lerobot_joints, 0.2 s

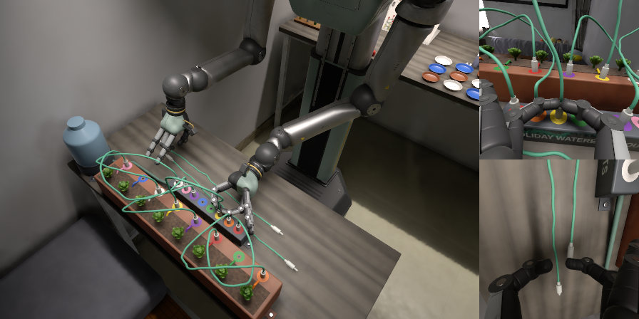R joints 6 0 0 96 3 -91 -5, 539 -243 41, 19 0 -98, 98 3 19, 17, tips 0 -18 129, 23 103 129, 0 17 130, -23 103 129. L joints 6 -2 -39 68 39 4 102, 641 51 69, 99 3 -13, 3 -100 1, 1, tips 0 12 129, 23 -101 130, 0 -6 132, -23 -103 128. Torso joints 810. Base. Camera 968 396 855, -50 -41 -76, -64 77 0
{"right_j1.pos": 6.0, "right_j2.pos": 0.0, "right_j3.pos": 0.4, "right_j4.pos": 96.5, "right_j5.pos": 3.3, "right_j6.pos": -91.3, "right_j7.pos": -5.4, "right_grip.pos": 14, "right_thumb_x.pos": 0.0, "right_thumb_y.pos": -18.4, "right_thumb_z.pos": 128.7, "right_index_x.pos": 23.0, "right_index_y.pos": 102.7, "right_index_z.pos": 129.1, "right_middle_x.pos": 0.0, "right_middle_y.pos": 16.6, "right_middle_z.pos": 130.2, "right_ring_x.pos": -23.0, "right_ring_y.pos": 102.6, "right_ring_z.pos": 129.1, "left_j1.pos": 5.7, "left_j2.pos": -2.3, "left_j3.pos": -38.6, "left_j4.pos": 67.9, "left_j5.pos": 39.5, "left_j6.pos": 4.0, "left_j7.pos": 102.3, "left_grip.pos": 0, "left_thumb_x.pos": 0.0, "left_thumb_y.pos": 12.0, "left_thumb_z.pos": 129.3, "left_index_x.pos": 23.0, "left_index_y.pos": -101.2, "left_index_z.pos": 130.5, "left_middle_x.pos": 0.0, "left_middle_y.pos": -6.2, "left_middle_z.pos": 131.7, "left_ring_x.pos": -23.0, "left_ring_y.pos": -103.4, "left_ring_z.pos": 128.1, "t1.pos": 809.8, "forward.pos": 0.0, "left.pos": 0.0, "turn_left.pos": 0.0}

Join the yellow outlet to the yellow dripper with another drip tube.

{"right_j1.pos": 6.1, "right_j2.pos": 0.0, "right_j3.pos": 0.4, "right_j4.pos": 96.6, "right_j5.pos": 3.3, "right_j6.pos": -91.5, "right_j7.pos": -5.3, "right_grip.pos": 14, "right_thumb_x.pos": 0.0, "right_thumb_y.pos": -18.7, "right_thumb_z.pos": 128.7, "right_index_x.pos": 23.0, "right_index_y.pos": 102.7, "right_index_z.pos": 129.2, "right_middle_x.pos": 0.0, "right_middle_y.pos": 16.9, "right_middle_z.pos": 130.3, "right_ring_x.pos": -23.0, "right_ring_y.pos": 102.1, "right_ring_z.pos": 129.5, "left_j1.pos": 5.2, "left_j2.pos": -1.8, "left_j3.pos": -38.7, "left_j4.pos": 69.0, "left_j5.pos": 39.3, "left_j6.pos": 2.1, "left_j7.pos": 101.3, "left_grip.pos": 0, "left_thumb_x.pos": 0.0, "left_thumb_y.pos": 8.0, "left_thumb_z.pos": 127.2, "left_index_x.pos": 23.0, "left_index_y.pos": -104.7, "left_index_z.pos": 126.8, "left_middle_x.pos": 0.0, "left_middle_y.pos": 0.0, "left_middle_z.pos": 128.0, "left_ring_x.pos": -23.0, "left_ring_y.pos": -103.6, "left_ring_z.pos": 127.9, "t1.pos": 808.7, "forward.pos": 0.0, "left.pos": 0.1, "turn_left.pos": 0.0}
